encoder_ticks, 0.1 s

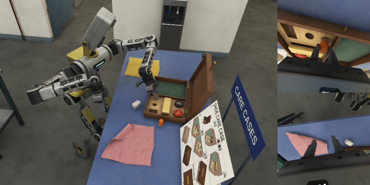R joints 135 67 -109 121 113 -90 20, 363 -246 162, 16 11 -98, -56 83 0, 50. L joints 110 26 -109 101 78 -80 98, 513 113 58, 43 18 -89, -37 93 0, 26. Torso joints 281. Base. Camera 992 -864 1037, -40 63 -66, 83 56 3
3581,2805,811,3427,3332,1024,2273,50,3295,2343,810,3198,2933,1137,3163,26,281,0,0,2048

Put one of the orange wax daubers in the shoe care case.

3581,2804,811,3427,3332,1024,2273,50,3291,2343,808,3199,2928,1139,3166,16,281,0,0,2048
